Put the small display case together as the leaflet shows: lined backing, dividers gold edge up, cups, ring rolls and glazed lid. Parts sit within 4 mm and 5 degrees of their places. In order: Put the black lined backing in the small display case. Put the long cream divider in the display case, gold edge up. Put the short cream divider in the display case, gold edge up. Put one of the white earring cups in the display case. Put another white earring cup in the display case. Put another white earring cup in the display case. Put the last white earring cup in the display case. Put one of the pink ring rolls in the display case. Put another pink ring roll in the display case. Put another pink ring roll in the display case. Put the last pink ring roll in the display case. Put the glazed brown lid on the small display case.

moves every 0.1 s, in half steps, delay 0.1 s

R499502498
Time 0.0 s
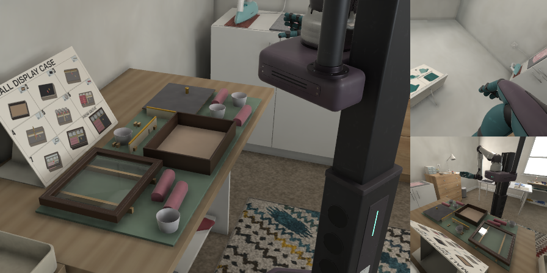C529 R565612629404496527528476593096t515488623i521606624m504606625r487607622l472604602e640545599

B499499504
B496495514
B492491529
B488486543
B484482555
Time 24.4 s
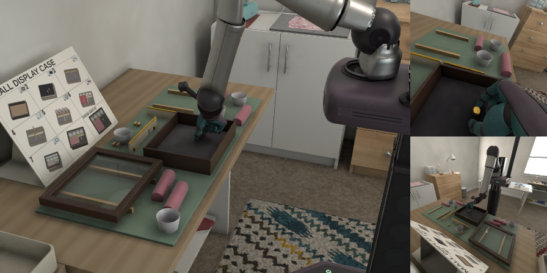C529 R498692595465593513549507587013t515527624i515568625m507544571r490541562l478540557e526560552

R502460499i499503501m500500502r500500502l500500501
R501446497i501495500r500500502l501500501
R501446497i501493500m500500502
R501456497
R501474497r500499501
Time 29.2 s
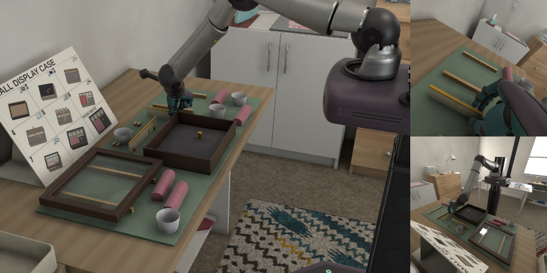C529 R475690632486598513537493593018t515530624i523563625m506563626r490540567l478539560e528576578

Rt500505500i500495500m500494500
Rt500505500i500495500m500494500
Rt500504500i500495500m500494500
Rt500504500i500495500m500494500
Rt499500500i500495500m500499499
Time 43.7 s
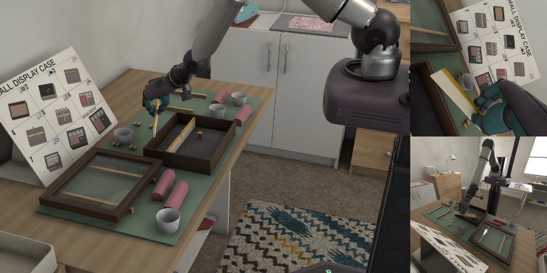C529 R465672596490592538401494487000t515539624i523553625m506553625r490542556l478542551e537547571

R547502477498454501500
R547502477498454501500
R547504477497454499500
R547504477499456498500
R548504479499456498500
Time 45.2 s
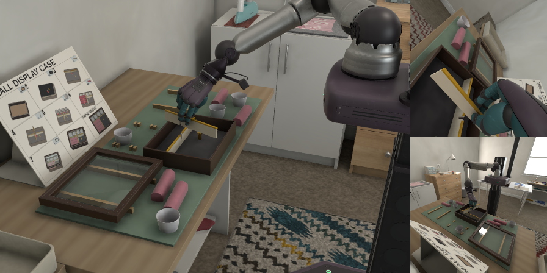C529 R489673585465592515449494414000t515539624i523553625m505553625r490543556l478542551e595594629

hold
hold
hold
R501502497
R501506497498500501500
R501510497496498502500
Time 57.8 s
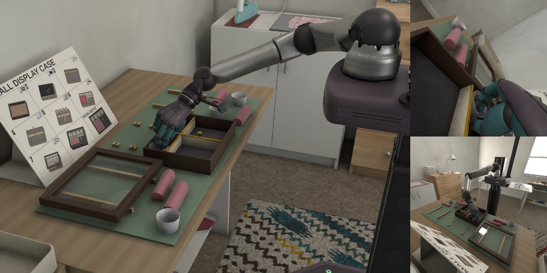C529 R471687573457590497457477413016t515531624i524563626m506563625r490540563l478539556e583621622

Rr500500502
Rr500500502l500500502
Rl500500502
R501498497
R501478497l500500502
R501458493500502500500t500498500i500501500m500501500
R505446476498510496500l501500501
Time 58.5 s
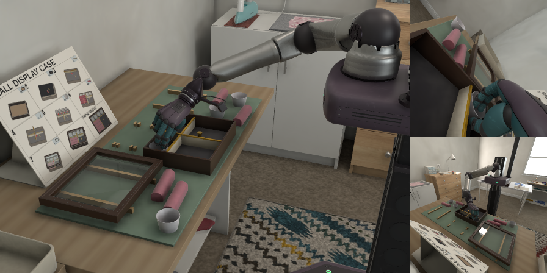C529 R471684573457590497457477413017t515531624i524563626m506563625r490540566l478539559e583619623

R508452453494520492500
R511468432493530488500
R514486417489536485500
R515498410487536486500
R516500412485538487500
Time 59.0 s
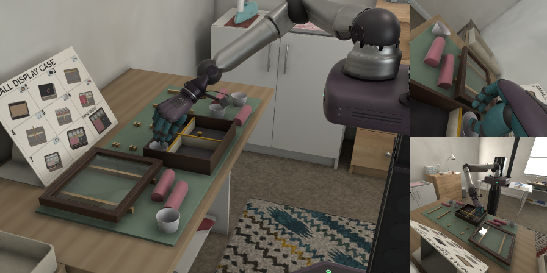C529 R473678559465594499438476425019t515529624i524563626m506564625r490540566l479539560e568588621

R514496417486540489500
R513494420486542489500
R512498423487542490500
R515500419485542491500
R514502417485540491500
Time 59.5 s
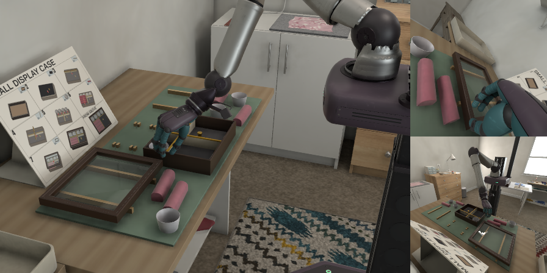C529 R476677541473596497417475451019t515529624i524563626m506564625r490540566l479539560e542560592

R515502415483540492500e454476411
R517502414483540492500e461484417
R519502413484540494500e464494424
R517502414482540495500e467498425
R517502414483540496500e469506430
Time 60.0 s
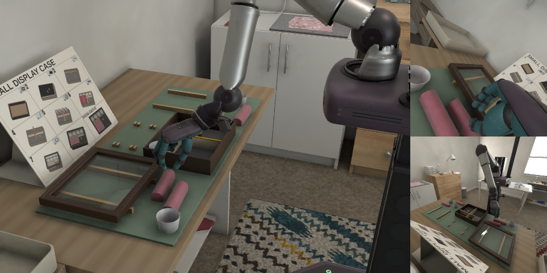C529 R479677523476597492405475482019t515529624i524563626m506564625r490540566l479539560e532558574

R517504414481540497500e472512431
R517502414482540499500e473518433
R518502416482540499500
R519502413483540501500
R519504413481540502500
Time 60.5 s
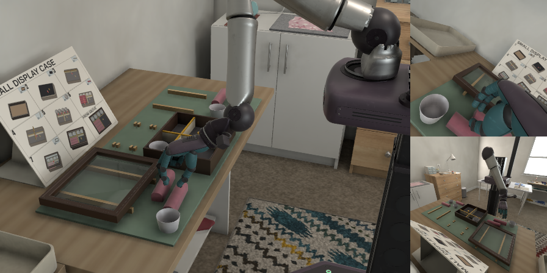C529 R482677504474595486404476515019t515529624i524563626m506564625r490540566l479539560e525564559

R519504413482540504500
R518504418482540504500
R517506420483538505500
R515516439485532506500
R511524460489524505500
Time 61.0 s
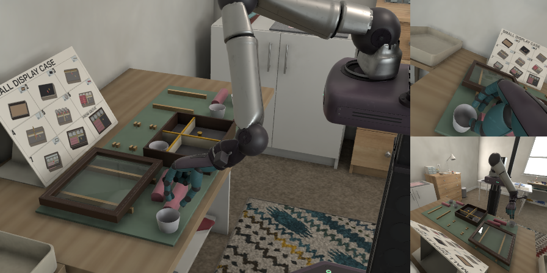C529 R486678486466592481414477546019t515529624i524563626m506564625r490540566l479539560e521574544

R505520482495514502500e495530485
hold
R501504497
hold
hold
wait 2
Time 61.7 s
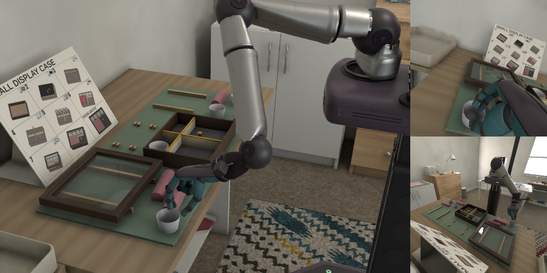C529 R486680484464591481417478551019t515529624i524563626m506564625r490540566l479539560e520579542

R502504499
hold
hold
R500502500
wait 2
R501516497501502502500
R501530497
R501540497
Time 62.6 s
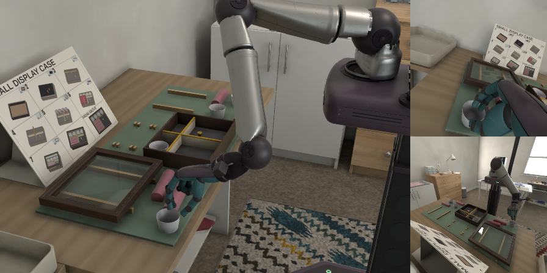C529 R486681485463591482418477552019t515529624i524563626m506564625r490540566l479539560e520581541

R499540498
R501534497
R499528498
R501516497
hold
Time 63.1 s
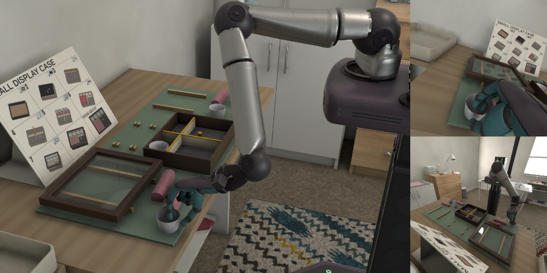C529 R486689484463591482418477552019t515529624i524563626m506564625r490540566l479539560e519586539

hold
Rt500506500i500495500m500495500
hold
Ri500494500m500494500
Rt500505500i500494500m500494500
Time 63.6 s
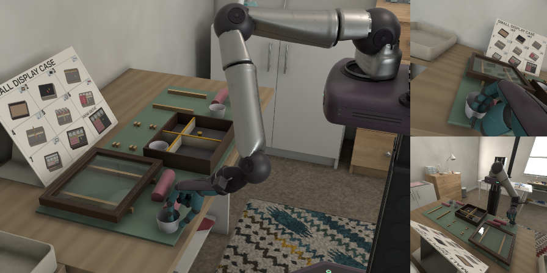C529 R486689484463591482418477552009t515535625i524559626m506559626r490540566l479539560e519586539

Rt500505500i500494500m500494500
Rt500505500i500494500m500494500
Rt500501499i500497499m500499499
Rt501506498m500498498r500500499l500500499
Rt501510496i499497498m499496497r500500497l500500497
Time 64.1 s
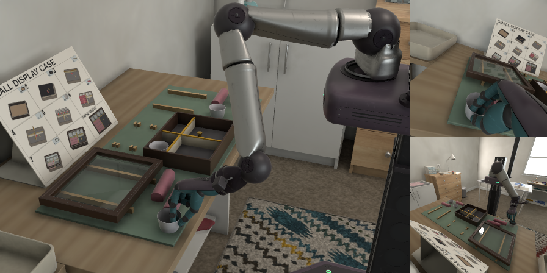C529 R486689484463591482418477552002t515537625i524553626m507555626r490540566l479539560e519586539

hold
Ri499496498r500500497
Rm500495498r500500497l501501498
R502500499i499496499l501501498
R502480499r500500497l501501498
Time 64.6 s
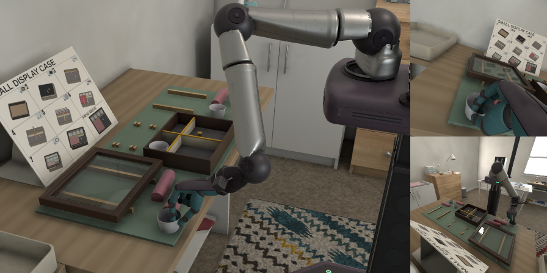C529 R486689484463591482418477552001t515538624i524554625m506554625r490540561l479540556e519586539

R502458499r500500497l500500498
R499440498
R501434502500502500500r500501497l500500498
R501438517500506500500e508444534
R501446537500512500500
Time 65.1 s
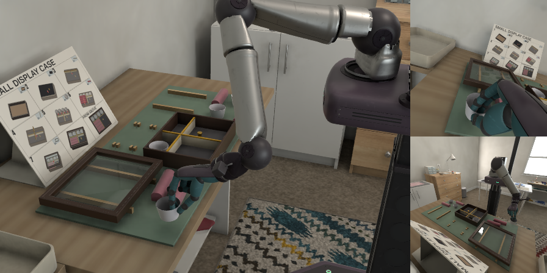C529 R486677485463591482418477553001t515538624i524554626m506554625r490541558l479541553e521576542

R499466572500520500500r500501499l500501498
R498482599500530500500
R497496617500534500500
R497500623500536500500r499501499
R497502623500536500500e514486568
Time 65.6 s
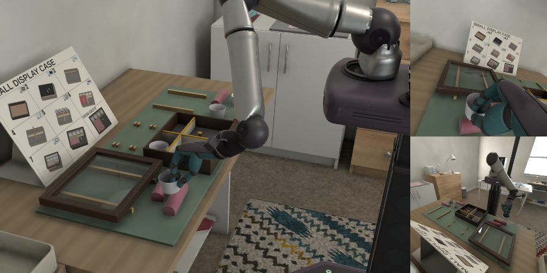C529 R485672507460591490431477569001t515538624i524554626m506554625r490542557l478541551e523570555

R498502625502538499500e517486573
R496502626502538499500
R496502626500538500500
R496502624500536500500
R497502623500536500500
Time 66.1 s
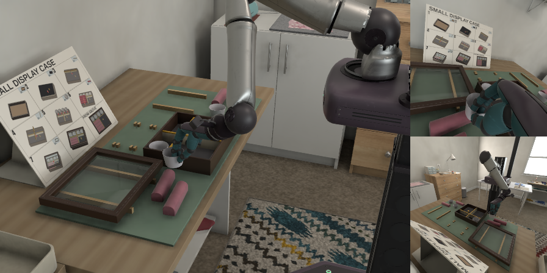C529 R484672535459591501453478586001t515538624i524554626m506554625r490542556l478542551e527568570

R497502623502536499500e529488566
R496502624502536499500
R496502624500538500500
R496500624501538502500
R496500624501538502500
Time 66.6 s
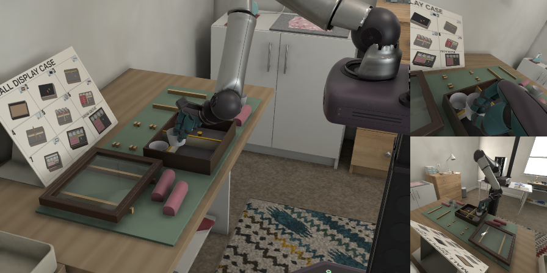C529 R484672564461591513479478595001t515538624i524554626m506554625r490542556l478542551e533567583

R496500624502536499500
R496502624502536499500e536492552
R495502622500536500500
R495502622500536500500
R494502616500534500500
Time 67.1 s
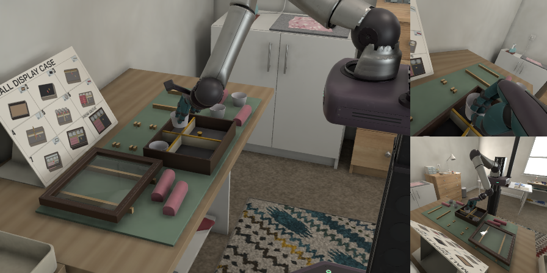C529 R483672592466591523506478597001t515538624i524554626m506554625r490542556l478542551e540566593

R497506593500530500500
R499510564500522500500
R499510533
R501506513502506499500
hold
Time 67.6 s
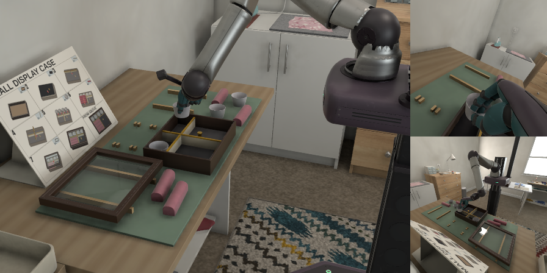C529 R482674607470591528521478595001t515538624i524554626m506554625r490542556l478542551e542568597

hold
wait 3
R500500496
hold
hold
hold
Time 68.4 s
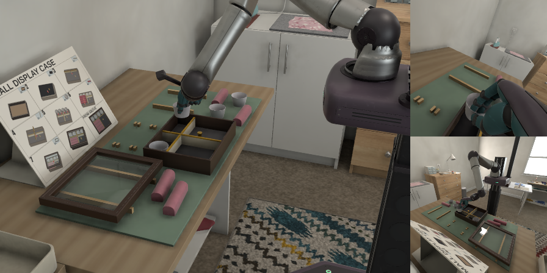C529 R482674606471591528521477595001t515538624i524554626m506554625r490542556l478542551e542569596

R501518497503500501500
R501534497
R502550495505498502500
R501550497505498502500e488536499
R502544495
R501534497503500501500
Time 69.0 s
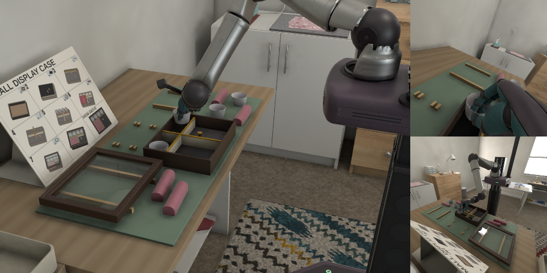C529 R482682606470590530520475595001t515538624i524554626m506554625r490542556l478542551e538576595

R501526497
R502522499t501506499i499497499m500496499
R502514499t500502500i500499500m500499500
R501508497t500499500i500501500m500501500
Rt500497500i500503500m500504500
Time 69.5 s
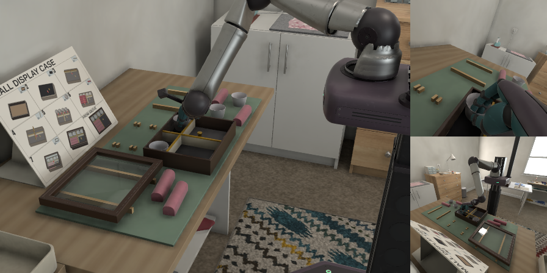C529 R482687606469590531521474594002t515537625i524554626m507554626r490542556l478542551e537580595

Rt500495499i500505499m500505499
Rt500493500i500509500m500507500r500500503l500499504
Rt500496500i500507500m500505500r500499504l500499503
Ri500504500r500498507l501498506
Rr500500504l500499503
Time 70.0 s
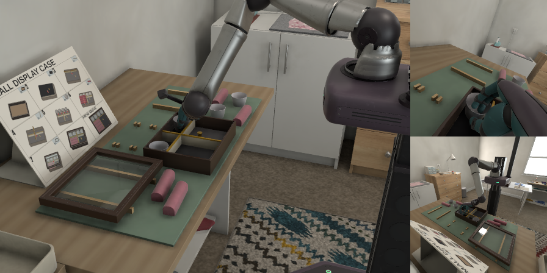C529 R482687606469590531521474594016t515531624i524562625m507562626r490542559l478541554e537580595

Rr500500504
Rr500500502l500500502
Rr500500502
Rr500500502
Rl501500502
R502498499r500499501
R508480503499498498500
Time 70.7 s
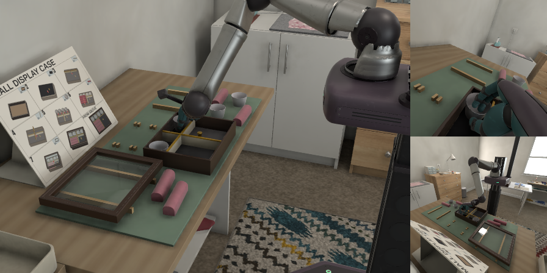C529 R482687606469590531521474594016t515531624i524562625m507562626r490541565l478539559e537580595

R516460512498494496500t500499500i500501500m500502500
R541458534499486492500
R566468556499478487500
R589484574499470483500e578432558
R599492581498466481500
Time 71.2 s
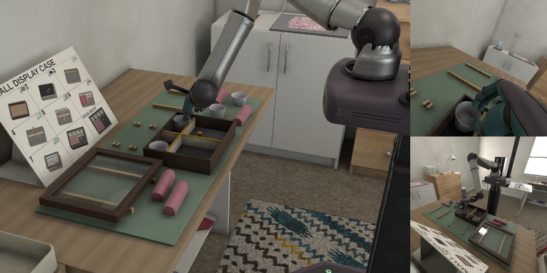C529 R490680613472592527510474596019t515530624i524563625m507564626r490540566l479539560e546568602

R604500583497466479500
R601500580499468478500
R584500568499472483500
R564500551501478487500
R539500529
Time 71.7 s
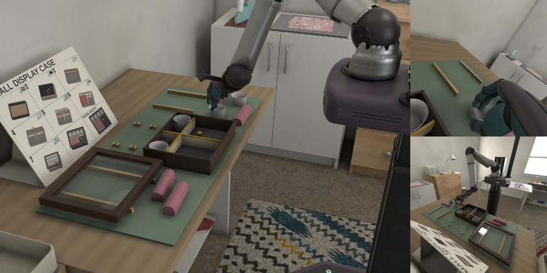C529 R511679630479596520483476596019t515530624i524563625m507564626r490540566l479539560e562558610

hold
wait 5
R500500500
hold
hold
hold
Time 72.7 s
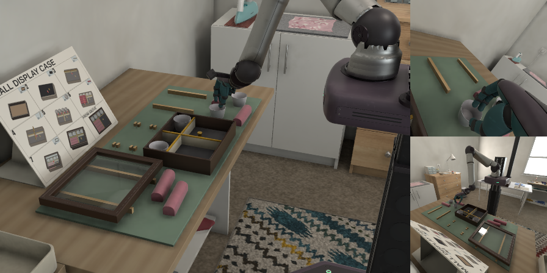C529 R515679633481596520479476595019t515530624i524563625m507564626r490540566l479539560e564557611

R501516497500498500500
R501530497e500522511
R501540497
R502538499502500499500
R501534497
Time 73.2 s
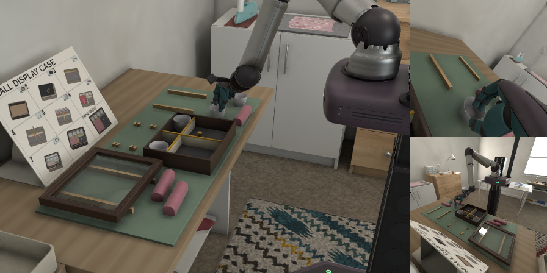C529 R515685633481596520478477595019t515530624i524563625m507564626r490540566l479539560e563562613

R501526497
R501516497
hold
R501502497
R501502497t500505500i500496500m500494500
hold
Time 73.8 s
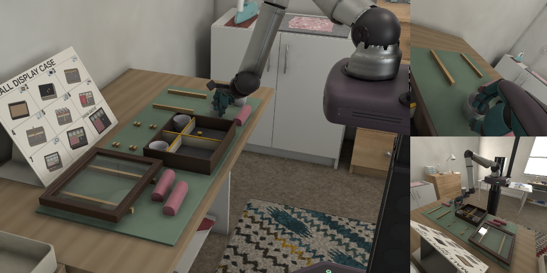C529 R515688633481596520478476595019t515530624i524563625m507564626r490540566l479539560e562566613

Rt500505500i500496500m500494500
Rt500505500i500495500m500494499
Rt500504500m500494500
Rt500504500i500495500m500494500
Rt500505500i500495500m500495500
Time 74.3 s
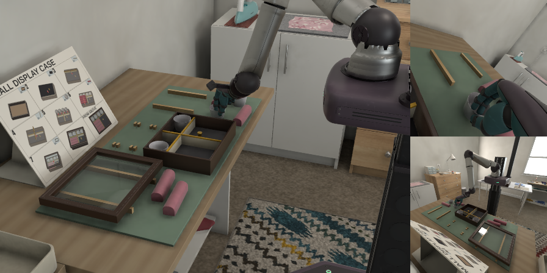C529 R515688633481596520478476595003t515537625i524557625m507555626r490540566l479539560e561566613

Rt500501499i500499499m499499499
Rt501506498i499498499m499498498l500500499
Rt501510496i499497498m499496497r500500497l500500497
Rl501500497
Rr500500497
